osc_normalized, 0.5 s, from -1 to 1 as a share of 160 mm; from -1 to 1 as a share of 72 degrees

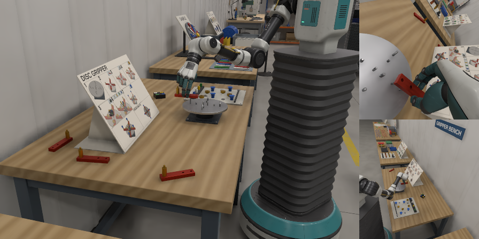R 623 -189 925, 16 -13 -98, 76 65 4, 18, tips 14 28 124, 24 62 126, 7 62 126, -10 43 55, -22 42 51. Base. Camera 1426 897 1327, -54 -76 -36, -82 57 1

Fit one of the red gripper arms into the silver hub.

[-0.002, 0.007, -0.034, 0.000, -0.008, -0.007, 0.93, 0.000, 0.000, 0.000, 0.000, 0.000, 0.000, 0.000, 0.000, 0.000, 0.000, 0.000, 0.000, 0.000, 0.000, 0.000, 0.000, 0.000, 0.000]
